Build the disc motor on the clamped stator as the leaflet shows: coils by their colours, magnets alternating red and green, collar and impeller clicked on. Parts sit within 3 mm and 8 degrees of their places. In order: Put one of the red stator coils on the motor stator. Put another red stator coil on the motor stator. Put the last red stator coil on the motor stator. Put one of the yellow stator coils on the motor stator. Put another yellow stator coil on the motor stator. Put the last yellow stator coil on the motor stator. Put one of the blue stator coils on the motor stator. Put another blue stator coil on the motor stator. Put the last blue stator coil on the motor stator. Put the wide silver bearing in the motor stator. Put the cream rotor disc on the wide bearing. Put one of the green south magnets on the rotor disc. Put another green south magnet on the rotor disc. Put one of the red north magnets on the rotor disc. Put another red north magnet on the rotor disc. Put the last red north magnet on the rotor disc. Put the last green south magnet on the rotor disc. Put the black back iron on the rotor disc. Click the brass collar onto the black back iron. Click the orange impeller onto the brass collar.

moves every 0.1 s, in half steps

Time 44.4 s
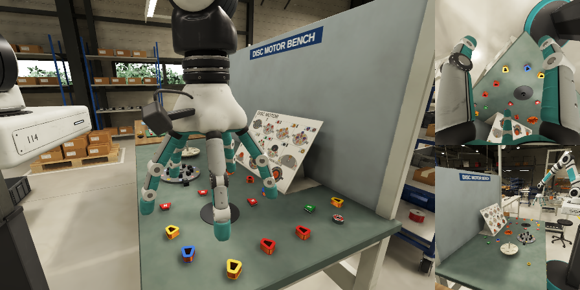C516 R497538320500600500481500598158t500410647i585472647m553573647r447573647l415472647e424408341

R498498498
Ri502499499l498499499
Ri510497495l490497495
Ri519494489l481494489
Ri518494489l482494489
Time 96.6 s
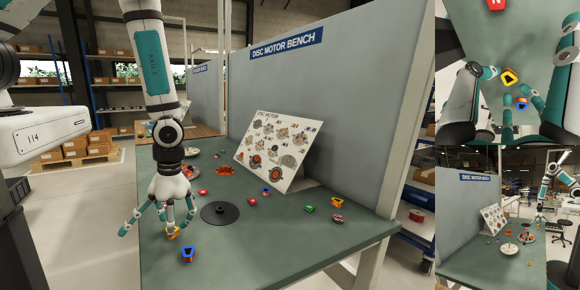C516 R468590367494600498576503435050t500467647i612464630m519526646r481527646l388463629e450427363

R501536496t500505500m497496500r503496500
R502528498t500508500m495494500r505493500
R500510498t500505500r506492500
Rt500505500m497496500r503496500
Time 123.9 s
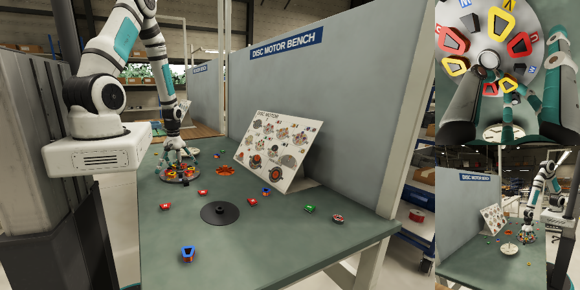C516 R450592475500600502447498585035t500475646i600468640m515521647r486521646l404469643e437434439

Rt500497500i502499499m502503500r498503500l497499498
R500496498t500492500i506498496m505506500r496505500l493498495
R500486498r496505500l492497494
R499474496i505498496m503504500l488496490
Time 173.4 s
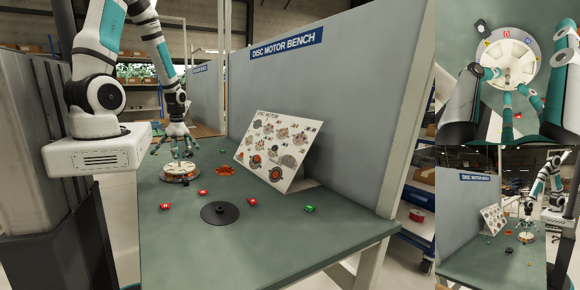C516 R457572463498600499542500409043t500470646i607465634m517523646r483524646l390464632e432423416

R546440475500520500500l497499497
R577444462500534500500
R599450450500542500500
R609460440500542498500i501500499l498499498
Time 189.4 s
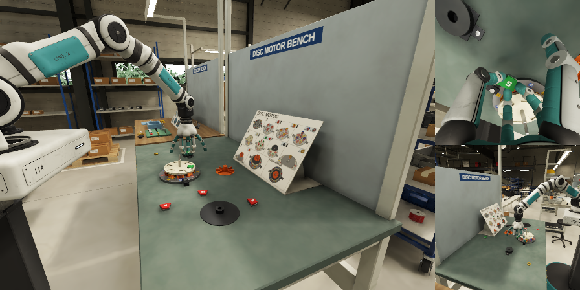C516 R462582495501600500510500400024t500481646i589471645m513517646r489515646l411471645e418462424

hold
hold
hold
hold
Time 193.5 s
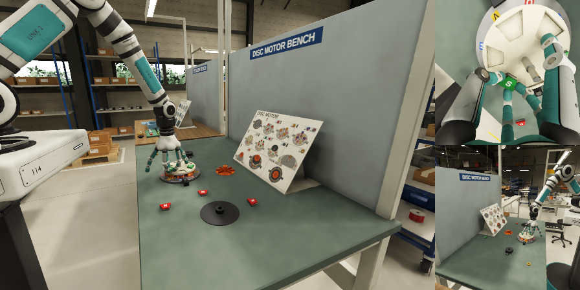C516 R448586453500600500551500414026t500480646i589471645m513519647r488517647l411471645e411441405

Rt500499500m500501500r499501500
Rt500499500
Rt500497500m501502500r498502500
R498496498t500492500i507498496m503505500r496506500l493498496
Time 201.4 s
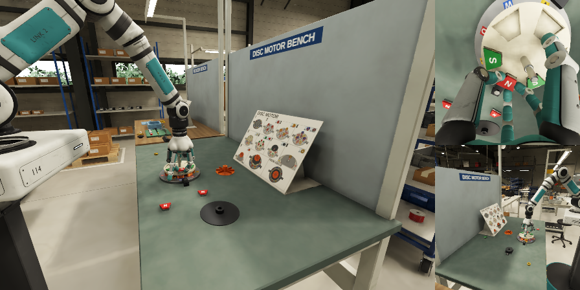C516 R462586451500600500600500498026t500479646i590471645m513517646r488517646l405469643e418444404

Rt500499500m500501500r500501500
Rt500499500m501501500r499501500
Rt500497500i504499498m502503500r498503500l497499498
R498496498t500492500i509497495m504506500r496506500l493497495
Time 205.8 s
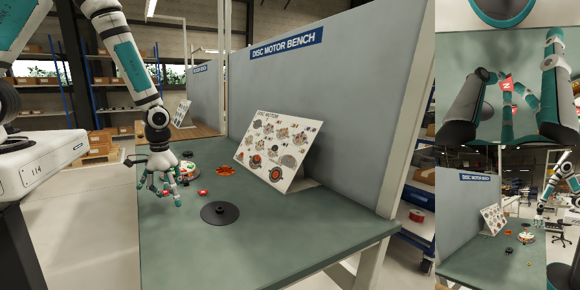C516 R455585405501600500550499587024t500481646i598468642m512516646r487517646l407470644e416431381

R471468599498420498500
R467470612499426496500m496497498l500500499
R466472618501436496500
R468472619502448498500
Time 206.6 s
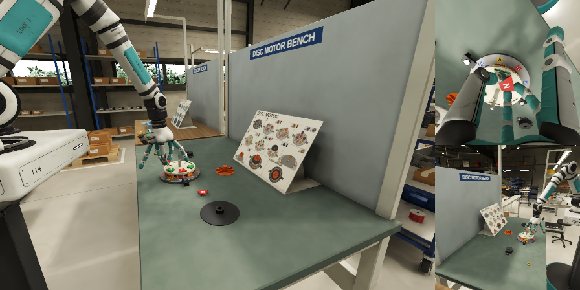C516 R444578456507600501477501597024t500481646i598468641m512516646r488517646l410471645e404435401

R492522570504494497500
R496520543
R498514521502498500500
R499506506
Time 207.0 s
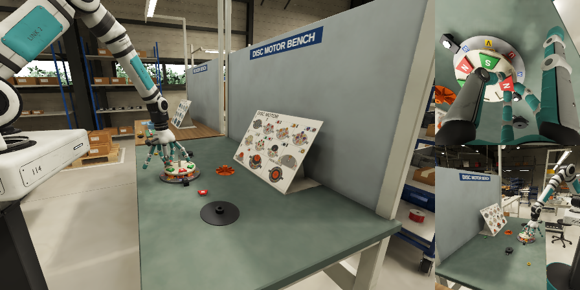C516 R443582465508600502475500597024t500481646i598468641m512516646r488517646l410471645e405440409

R498502500
hold
hold
R499498496502500500500
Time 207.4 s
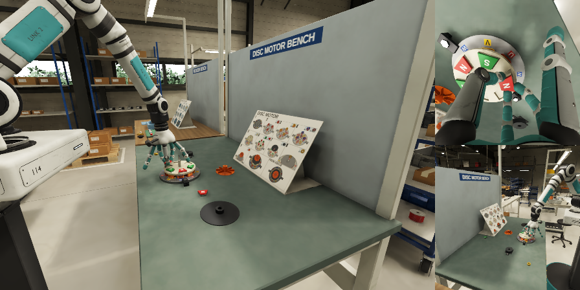C516 R443583465508600502475500597024t500481646i598468641m512516646r488517646l410471645e405440409

R499502496505498503500
R501506496505496505500
R501508496505498503500
R499506496502500502500
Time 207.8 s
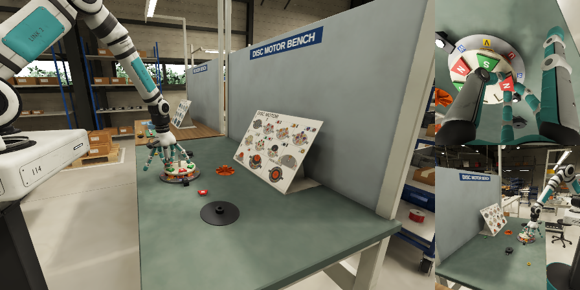C516 R443585465505600505473496596024t500481646i598468641m512516646r488517646l410471645e407441409

R497506496
R498506498
hold
hold
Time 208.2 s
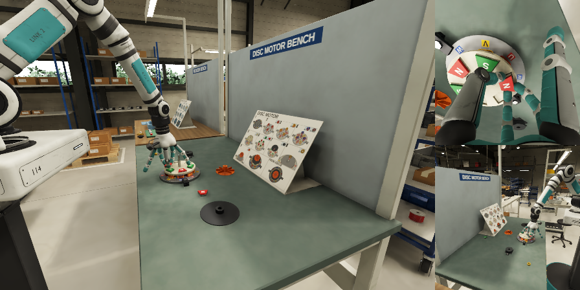C516 R443586465505600505473496596024t500481646i598468641m512516646r488517646l410471645e407442409

R500498498t500505498i501500499m496497498r506495497
Rt500502499i501500500m498499499r502498499
Rt500499500m500501500r499500500
Rr499500500
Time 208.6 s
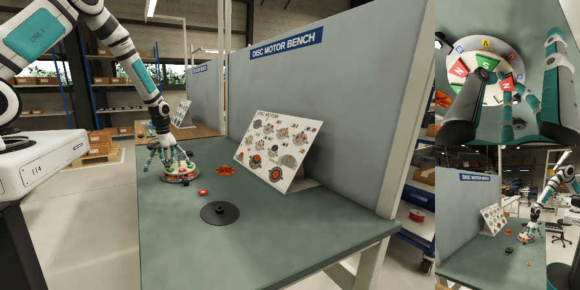C516 R443586465505600505473496596026t500480646i598468641m512517646r487518647l410471645e407442409

Rt500499500m501501500r500501500
Rt500499500i499500501
Rt500497500m502502500r499502499
R498496498t500492500i504499497m504506500r496505499l493498497
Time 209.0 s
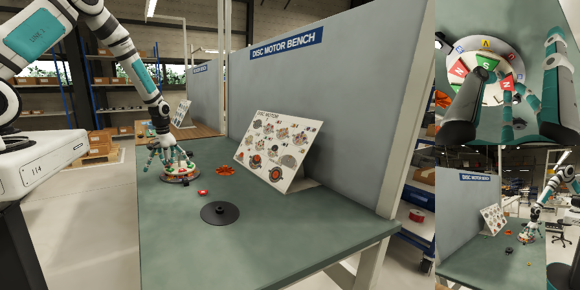C516 R443586465505600505473496596030t500478646i598468641m513518646r486519646l410471645e407442409

R498484498t500489500i508497494m505507500r496506500l485495492
R499474496500498500500t500492500l484495490
R499472496500492500500t500497501i508497493m502503501l489496492
R501476492500486500500i506498495r499501500l495498496
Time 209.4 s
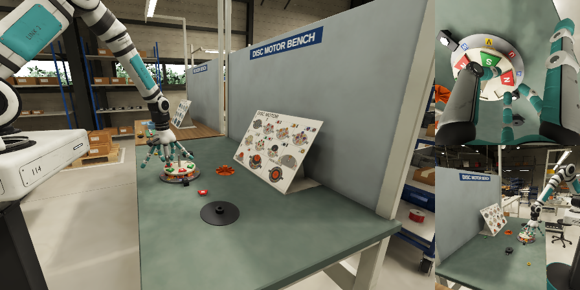C516 R443581465505600505469496595045t500469647i606465635m518524646r483524647l396466637e406439407

R503480473500470500500l495498496
R509484450500456500500t500501500l495499496
R523490423498448502500i504499496l496499497
R538496406496448503500i503499497l496499496
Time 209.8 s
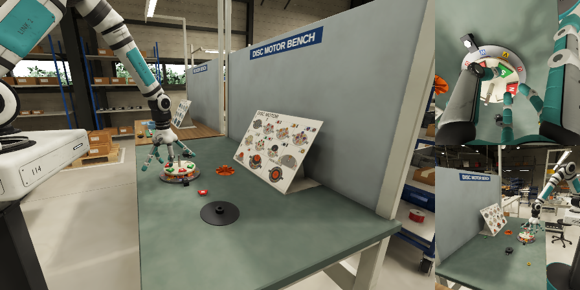C516 R447579452502600506440496580045t500470647i610464632m518525647r482525646l391465633e407435401

R560502406496450501500i503499497
R578508415496452501500l496499496
R593516427496456501500i504499496l498499498
R600522435496458499500
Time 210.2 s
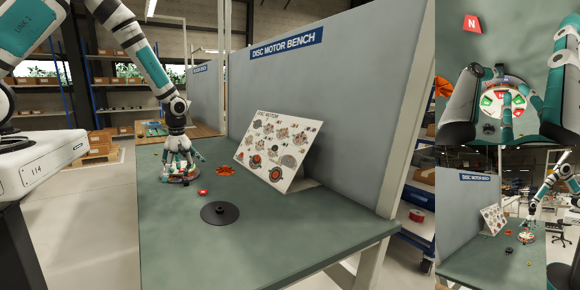C516 R465581435499600504416497554045t500470647i610464631m518525647r482525646l391465633e416436393

R599524438496456499500
R589526439496456499500l496499496
R569526445495462497500
R551524454497468496500
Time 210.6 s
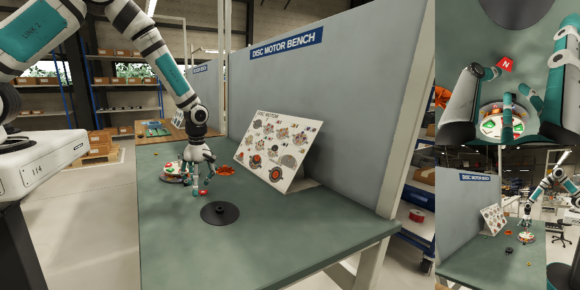C516 R483587422499600501404499527045t500470647i611464631m518525647r482525646l391465633e429443390

R529520468498476498500
R513514483498486498500
R505506493500494498500
hold
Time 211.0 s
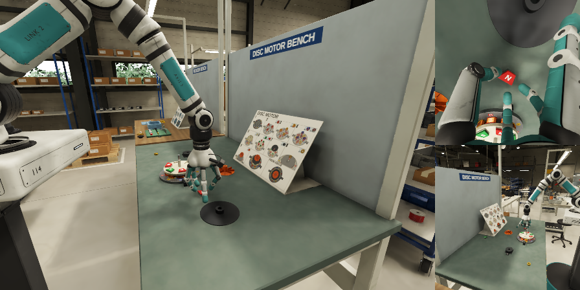C516 R486590419499600500402499517045t500470647i611464631m518525647r482525646l391465633e432446389

hold
hold
R498516498500500498500t500504500i502499498m498497500r502497500
R496532499t500508500m496494500r504495500
R498524498t500510500m494491500r506492500
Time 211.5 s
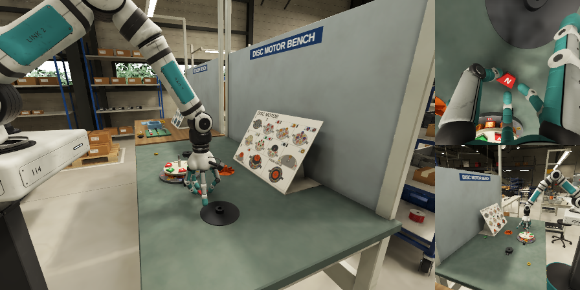C516 R486594419500600500402500517039t500473647i611464631m516523647r484523647l391465633e434448390

R498508498t500506500m496495500r504494500
Rt500505500m496495500r503496500
Rt500502499m499498499r500499499
R500498498t500505497i501500499m497496497r502498498l497499497
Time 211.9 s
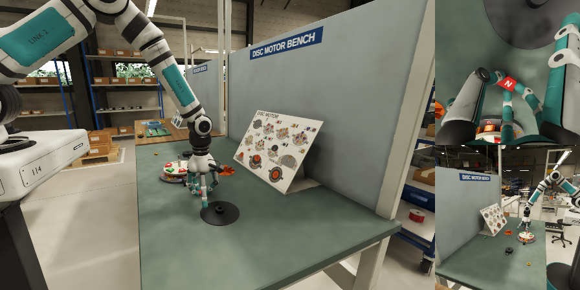C516 R486595419500600500402500517027t500479647i611464631m513517648r487518647l391465633e434449391

Rt500508496i498501502m496494496r504495497l500500499
Rt500509496i494502505m495493496r505494497l503501503
Rt500508496i493502506l505501504
R498494498i493502505l504501503
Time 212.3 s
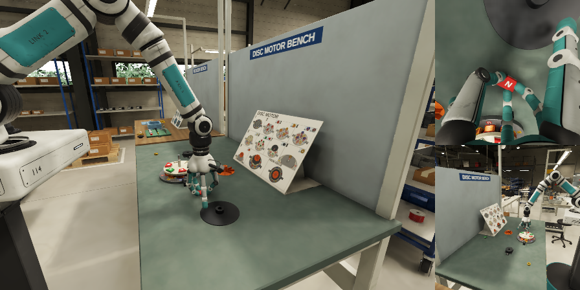C516 R486595419500600500402500517024t500481646i606466635m513517647r488516646l395466636e434449391

R498490498i494502504m494493496r504496497l504501503
R500482498i495502503l503501502
R500474498500502500500i494502504l503501502
R498468500500512500500i493502504
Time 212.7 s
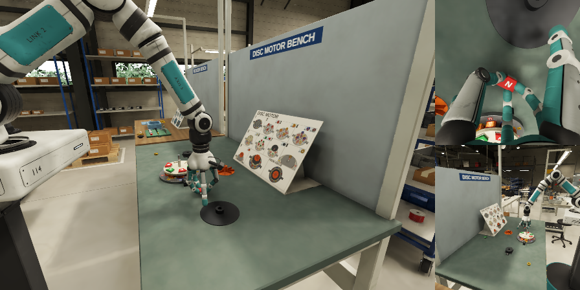C516 R486592419500600500402500518024t500481646i599468640m513517647r488516646l400467640e433447390

R495466509498524500500i494502504r504496498l503501502
R492460536498540500500
R489452565498554500500i497501501l503501502
R486448590498560500500
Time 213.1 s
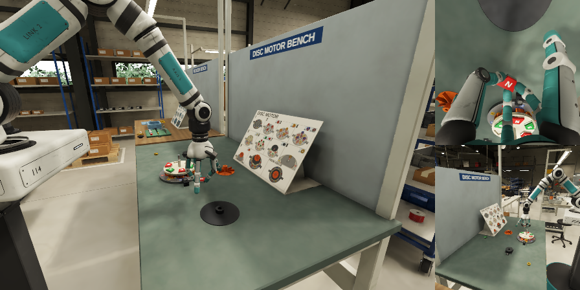C516 R485584427500600499411501545024t500481646i593470644m513517647r488516646l402468641e428444392

R480452607496558503500
R472464617497556505500i498501501
R462478617497554505500
R449496611499544504500
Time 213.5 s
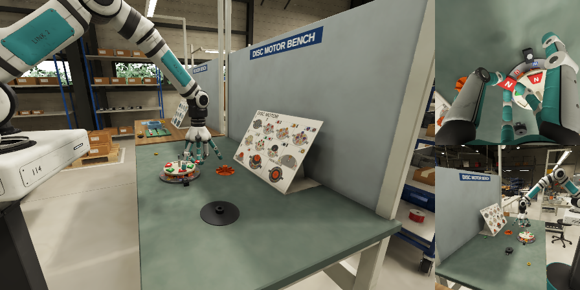C516 R479576452497600496438501579024t500481646i590471645m513517647r488516646l403468642e424447402

R439514602499532504500
R441522582499518504500
R452522561501508504500
R468518536
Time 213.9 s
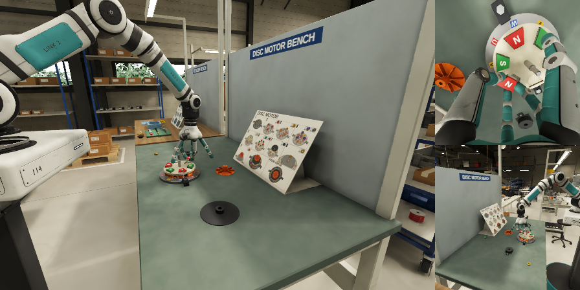C516 R467580471493600495452501588024t500481646i589471645m513517647r488516646l403468642e421454413

R481516518
Rr505497497
hold
R500498498
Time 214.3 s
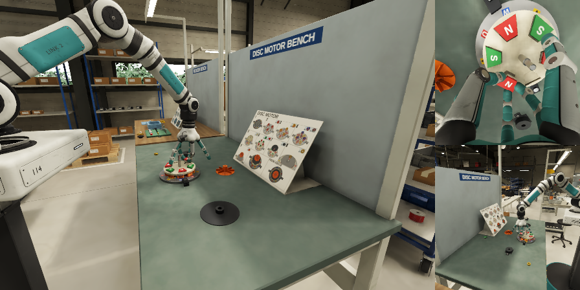C516 R465583474493600496452500588024t500481646i589471645m513517647r488517646l403468642e420455415

hold
R498498498500498502500
R500502498500496502500
R502506498501496504500
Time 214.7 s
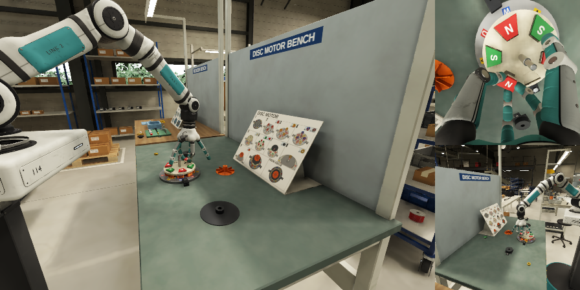C516 R465583474492600496450500587024t500481646i589471645m513517647r488517646l403468642e421456415

R500508498
R500506498
R497508496
R499508496
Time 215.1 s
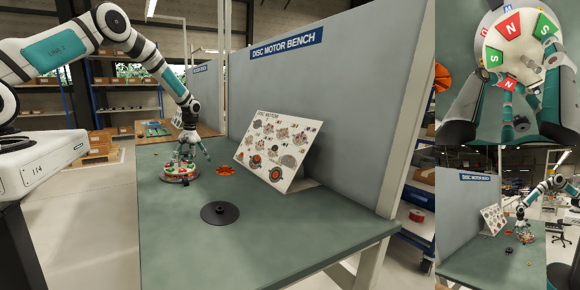C516 R465585474490599496450499586024t500481646i589471645m513517647r489517645l403468642e422457416

hold
hold
R498498498t500505498m494494496r503497499
Rt500502499m498497498r501499499
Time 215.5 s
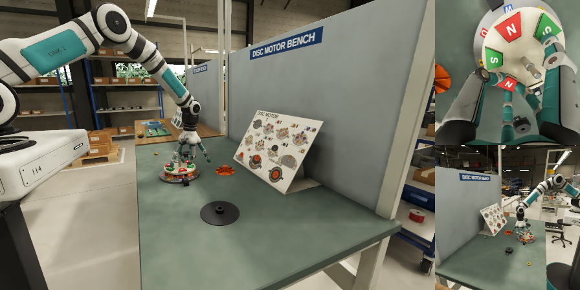C516 R465586474490599496450499586024t500481646i589471645m513517647r489517646l403468642e422458416

Rt500499500m501500500r500501500
Rr500501500
Rt500499500m500501500r500501500
Rt500499500m500501500r499501500
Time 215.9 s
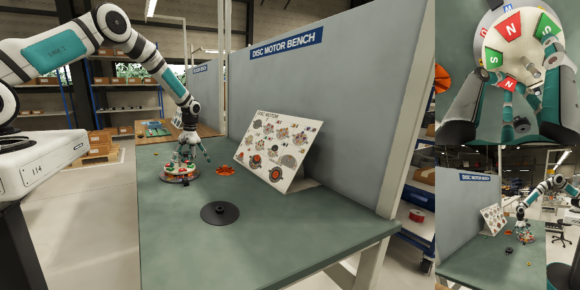C516 R465586474491599496450499586027t500480646i589471645m514518647r488518646l403468642e422458416

Rt500497500m501503500r498503500
R500496498t500493500i507498497m503505499r496506500l495499497
R500486498t500491500i513496492m503505499r495506500l491497494
R498470498i514495491r496504501l489496491
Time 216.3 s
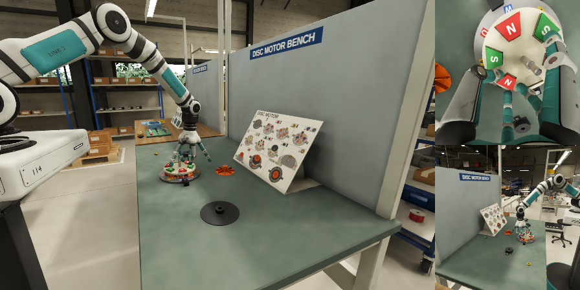C516 R466585474490599496450499586038t500474646i596469642m516522646r485522645l399467639e422457415

R489448498500502498500t500498500i512496491m500501500r499501501
R482430499501506496500t500501501i511496492r500499501l493498494
R462428501503512493500i508497493l494499495
R443436498505518491500i505498495l495499496
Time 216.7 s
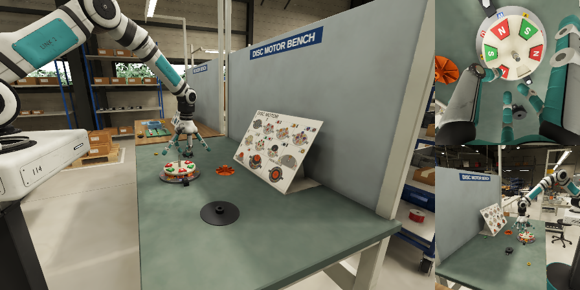C516 R461572475493600498454499589041t500472647i611464631m516523646r483523647l394465635e416448411

R435460491504522489500
R436486481504520487500i502499498l496499497
R443516467504516487500i502499498l496499496
R450538460504512489500l496499496
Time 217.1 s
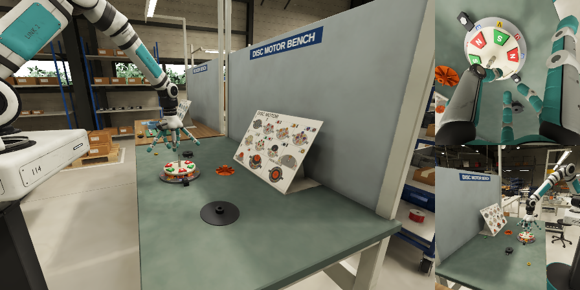C516 R448569471503600501468500595040t500472647i608464633m516523646r483523647l390465632e405438406

R465552464503508491500i504499496
R481554473501508494500
R491542485501508496500
R495526495502506498500
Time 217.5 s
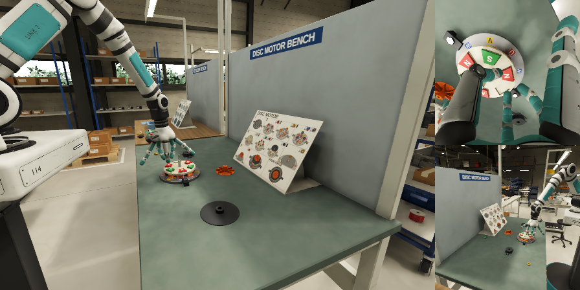C516 R443580466508600502474500597040t500472647i609465633m516523646r483523647l387464629e405439408

R497510496
hold
hold
hold
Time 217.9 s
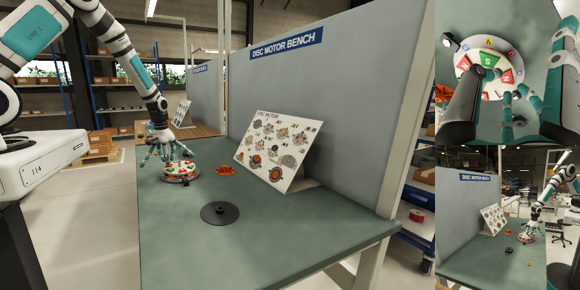C516 R443581465509600502475500597040t500472647i609465633m516523646r483523647l387464629e405440408

R500506498500502500500
R500514500
R500516500
R500512498
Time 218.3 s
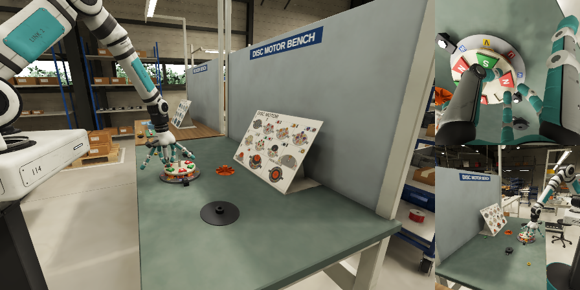C516 R443585466508600502476500597040t500472647i609465633m516523646r483523647l387464629e406441410

R500506498500500500500
R498502498
R498500498
hold
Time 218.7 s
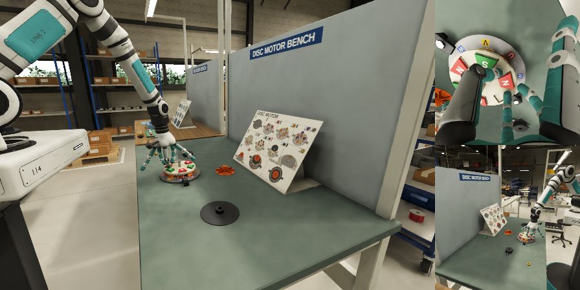C516 R443585466508600502476500597040t500472647i609465633m516523646r483523647l387464629e406442411

hold
Rt500504500m499498500r502497500
Rt500506500m498497500r503496500
R500500498r503496500
Rt500505500m498496501r503496500
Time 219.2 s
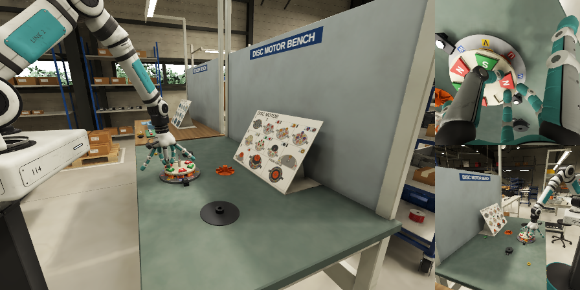C516 R443586466508600502476500597032t500477647i609465633m515521646r486520647l387464629e406442411

Rm498496501r503496500
Rm497496500
Rt500503498m498498498r501499499l501500501
Rt500505497i501500499m497497497r502497498l505501504
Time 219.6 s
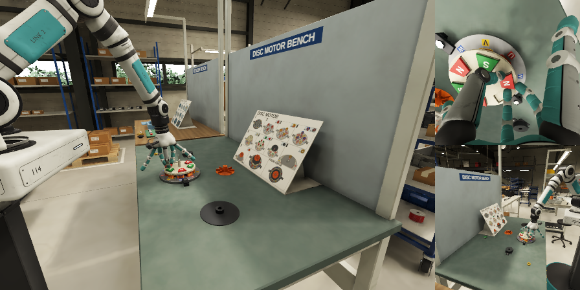C516 R443586466508600502476500597027t500480647i609465633m514519648r488517647l387464629e406442411

Rt500504498i499500501m498498498r501498498l506501505
R497498496t500504498i498501502m497496498r502497498l506502505
Rt500502499i498501501m498497498r502498499l506502505
Rl506502505
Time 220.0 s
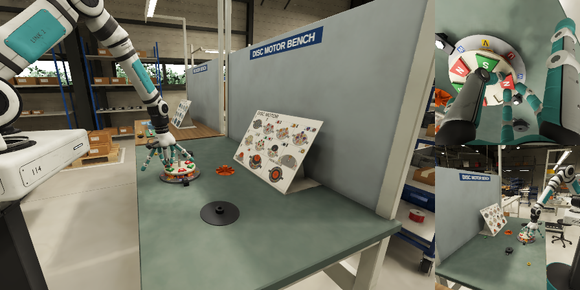C516 R443586466508600502476500597026t500481646i606466636m514519647r488516646l394465635e406442411

Rl506502504
Ri496501503m498498499l505502503
R500498498
Rt500501500i498501502m499499500r501499500l499500500
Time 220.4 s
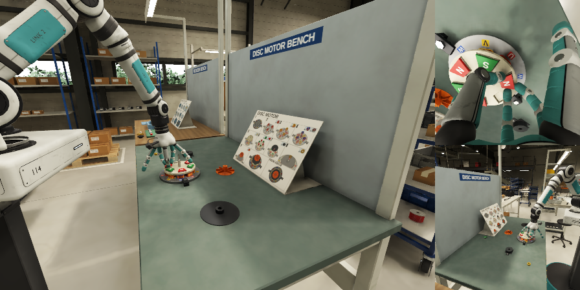C516 R443586466508600502476500597025t500481646i602467638m513517646r488517646l400468639e406442411

R498496498t500499500i502499498m501501500r499500500l497499499
Rm502502501l498499499
Rt500499500r499501500
Rt500499500m502502500
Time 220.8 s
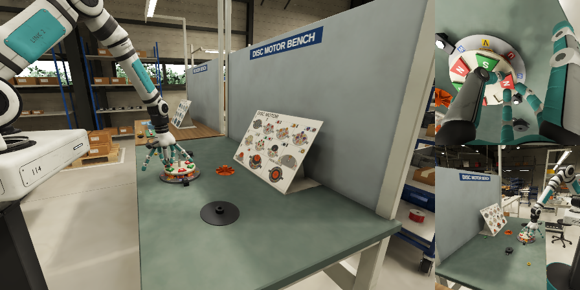C516 R443585466508600502476500597028t500479646i604466636m514519646r487517647l398467638e406442411

Rt500498500m502502500r499502500
R500490498t500495500i501500499m503505500r497505500l499500499
R500480498t500492500i504499497m504506500r496507500l494498496
R502462498500504500500t500493500i506498495l492497494
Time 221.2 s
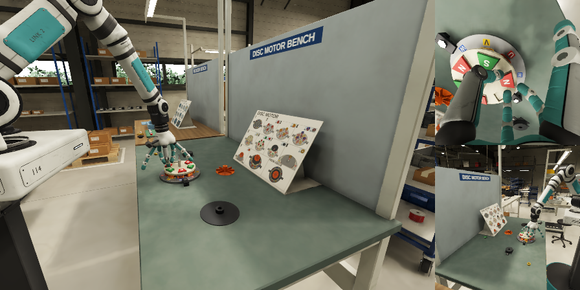C516 R443584466508600502476500597038t500474646i605466635m517523646r485521647l397466637e406441410

R504444501500510500500i506498496m501502500l492497493
R514434512500524502500t500498500i505498496
R529430527500540502500l497499497
R540440533500548502500l498499498
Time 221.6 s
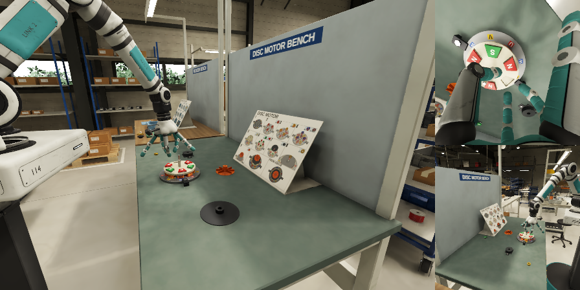C516 R447570469508600501494500600045t500470646i612463630m518525646r483525647l392465633e404437405

R542460529500548502500
R538478520500536502500l496499496
R528490509500520500500
R516496501500510500500
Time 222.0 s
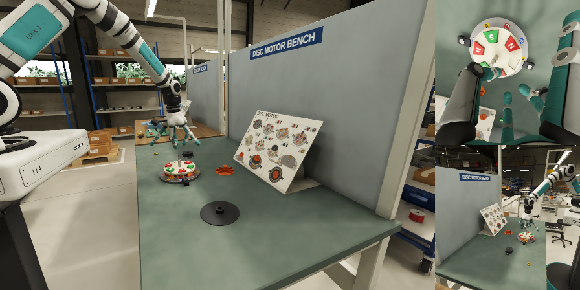C516 R455565474506600499521500598045t500470646i613463629m518525646r483525647l391464633e407440407

Rl497499498
hold
R498498498l497499497
hold
